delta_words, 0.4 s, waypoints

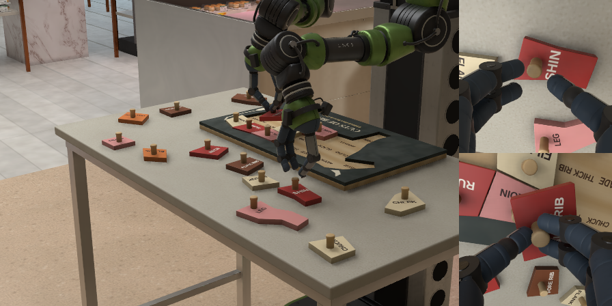R 92 519 1777, 18 98 -11, 84 -21 -50, 3, tips 0 -10 145, 12 10 147, -12 9 146. L 130 562 1463, -6 100 8, 57 10 -81, 21, tips 0 19 145, 12 -18 147, -12 -19 147. Base. Camera 1475, -1 34 94, 100 2 0

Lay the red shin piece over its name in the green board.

R right 50 down 5 near 16 tipaway 1 ccw 45 tipleft 7 close 3t500506498i500494498m500497499 L right 0 tipaway 0i500500500m500500499 B500500500
